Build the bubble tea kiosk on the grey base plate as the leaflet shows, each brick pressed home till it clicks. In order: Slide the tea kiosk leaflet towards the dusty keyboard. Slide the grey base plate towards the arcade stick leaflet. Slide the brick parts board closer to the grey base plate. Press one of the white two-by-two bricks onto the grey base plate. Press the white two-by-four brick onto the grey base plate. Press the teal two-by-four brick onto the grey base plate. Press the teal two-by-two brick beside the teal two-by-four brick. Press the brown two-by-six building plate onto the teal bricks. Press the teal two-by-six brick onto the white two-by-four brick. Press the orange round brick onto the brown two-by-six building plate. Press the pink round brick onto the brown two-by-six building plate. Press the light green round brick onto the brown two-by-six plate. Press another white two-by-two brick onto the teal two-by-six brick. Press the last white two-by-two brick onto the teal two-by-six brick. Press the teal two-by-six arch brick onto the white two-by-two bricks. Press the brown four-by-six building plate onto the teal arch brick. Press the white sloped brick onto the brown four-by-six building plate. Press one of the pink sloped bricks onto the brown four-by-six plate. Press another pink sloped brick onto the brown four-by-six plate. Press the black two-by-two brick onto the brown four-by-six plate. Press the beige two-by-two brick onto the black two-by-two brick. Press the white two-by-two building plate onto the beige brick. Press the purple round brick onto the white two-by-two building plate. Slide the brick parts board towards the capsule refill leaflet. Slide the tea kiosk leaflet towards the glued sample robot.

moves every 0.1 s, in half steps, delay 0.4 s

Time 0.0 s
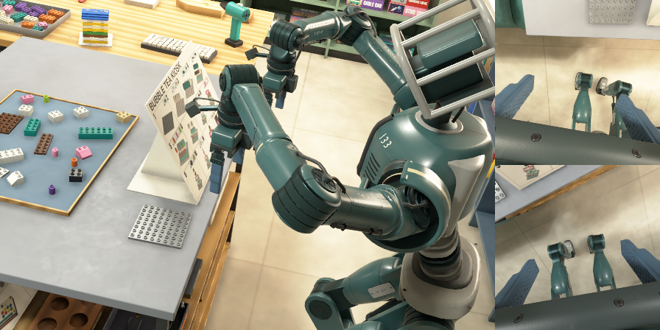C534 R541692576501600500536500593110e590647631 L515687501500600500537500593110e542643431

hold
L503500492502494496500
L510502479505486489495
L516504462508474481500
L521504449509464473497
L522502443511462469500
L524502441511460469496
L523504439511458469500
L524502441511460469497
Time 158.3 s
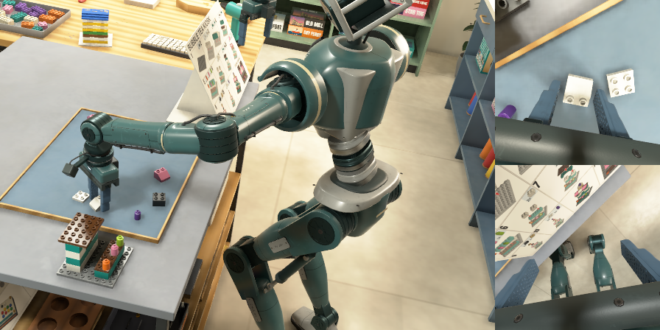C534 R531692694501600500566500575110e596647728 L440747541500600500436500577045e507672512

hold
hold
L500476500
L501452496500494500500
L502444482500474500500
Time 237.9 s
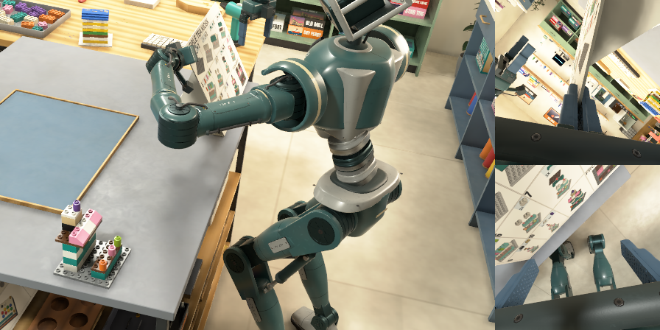C534 R531692694501600500566500575110e596647728 L485693654532526591415550516003e486679532

L487500430
L487500430
L488500432
L488500432
L488500432e543500472
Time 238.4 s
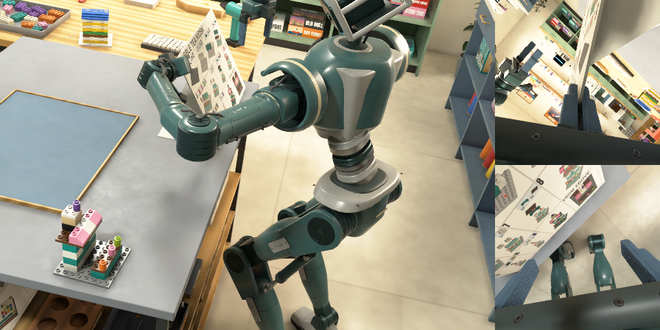C534 R531692694501600500566500575110e596647728 L482693636532526591415550516003e497677520

L489500430e540504478
L488500432
L488500432
L488500432
L489500430
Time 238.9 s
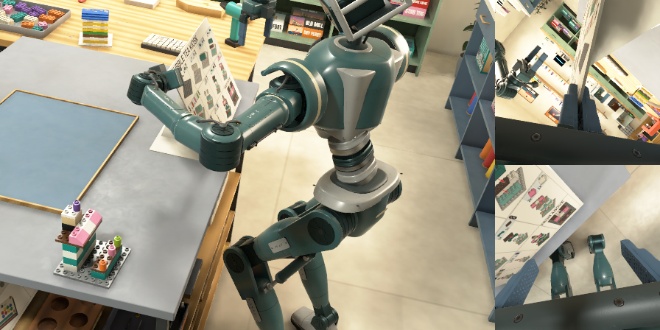C534 R531692694501600500566500575110e596647728 L479693617532527591415550516003e509676511

L488500432
L488500432
L488500432
L488500432
L488500434e518506494
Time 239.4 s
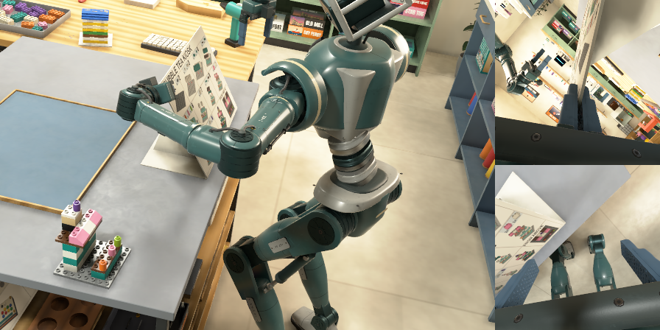C534 R531692694501600500566500575110e596647728 L475693597532527591415550516003e519675506

L488500440
L491500449
L494500460
L496500472
L496500483
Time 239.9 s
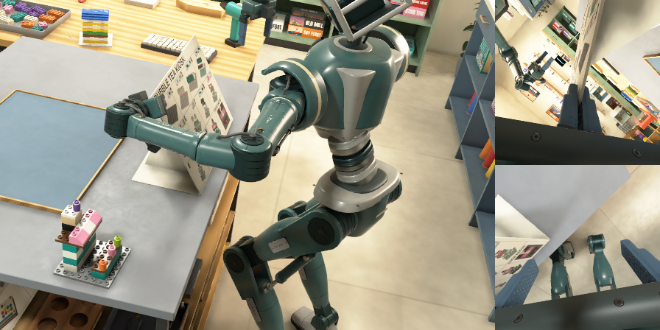C534 R531692694501600500566500575110e596647728 L472693578532527591415550516003e525675504

hold
hold
L500500500
hold
L500500500500500502537
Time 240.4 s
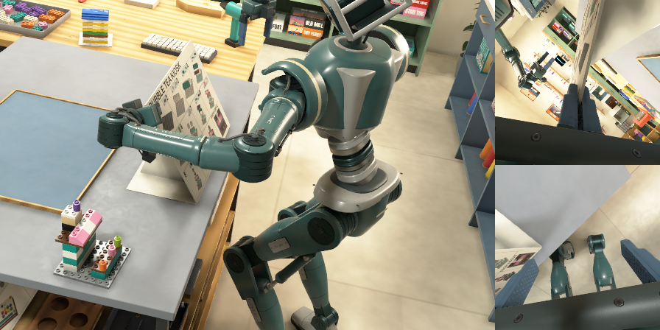C534 R531692694501600500566500575110e596647728 L470693570532527591415550515003e526675504

hold
hold
hold
hold
hold
L498498498500500500506
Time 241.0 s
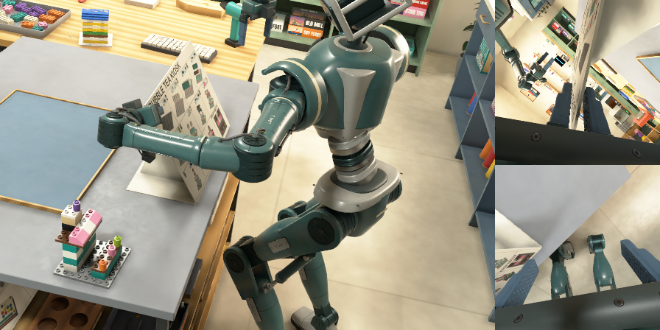C534 R531692694501600500566500575110e596647728 L470693570532527591415550515021e526675504

L494494482
L489490465500500500512
L485486454
L484484450500500500510
L489486446
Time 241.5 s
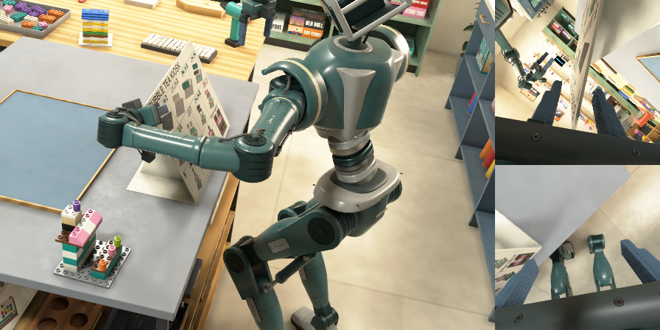C534 R531692694501600500566500575110e596647728 L470693569532527591414550515045e526675504

L500490445500500498512
L517494450
L532496458500500500508
L533498468
L525500477
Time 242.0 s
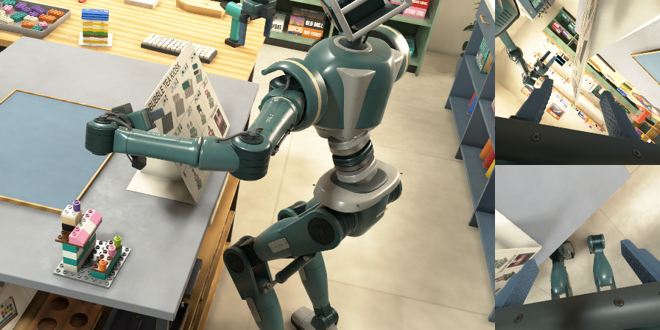C534 R531692694501600500566500575110e596647728 L466689555532527591414550515068e524675504

L513500488
L503500497
hold
hold
hold
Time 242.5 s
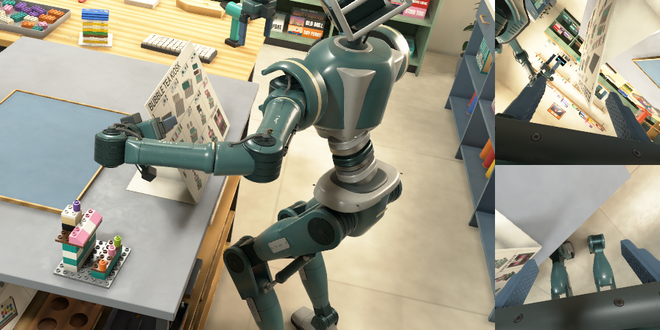C534 R531692694501600500566500575110e596647728 L473688546532527591415550515080e531674502

hold
hold
hold
hold
hold
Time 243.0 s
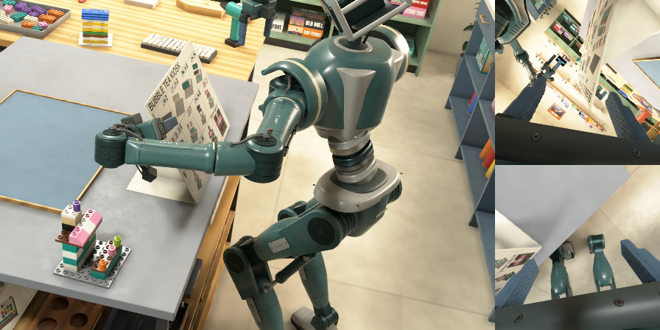C534 R531692694501600500566500575110e596647728 L473688546532527591415550515080e531674502

hold
hold
hold
hold
hold
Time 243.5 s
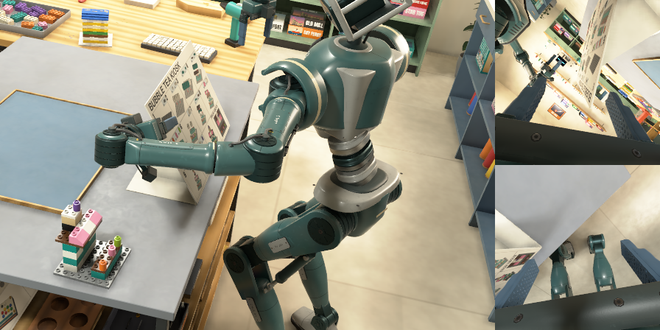C534 R531692694501600500566500575110e596647728 L473688546532527591415550515080e531674502

done
